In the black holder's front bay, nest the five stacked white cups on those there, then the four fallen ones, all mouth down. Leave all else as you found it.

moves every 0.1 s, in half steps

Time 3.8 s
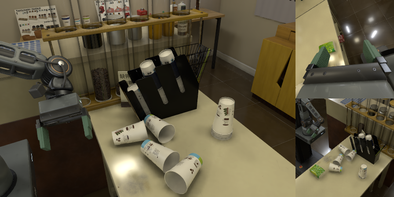C533 R448598356525559423403513478094e364534366

hold
B503500495
B511500482
B522499463
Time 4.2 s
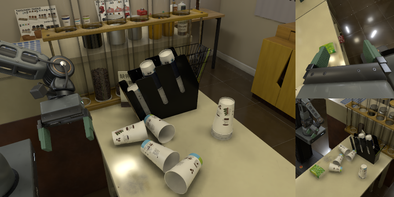C533 R450598354522559422403513482094e365534367

B531499448
R504502499 B537498439
R501500498 B539498436
R499500498 B538498438
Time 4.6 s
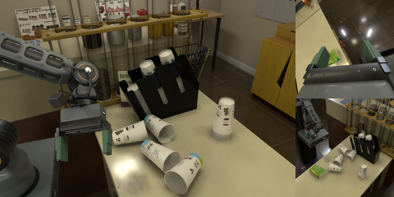C533 R463598343507559419401513500094e380534371

B534498447
B526499459
B516499476
hold
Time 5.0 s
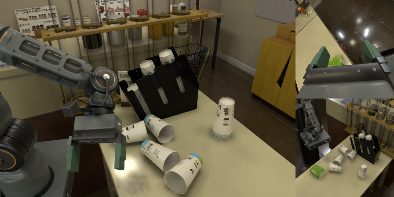C533 R469598335499559419401512511094e392534372

R496498502
hold
hold
hold
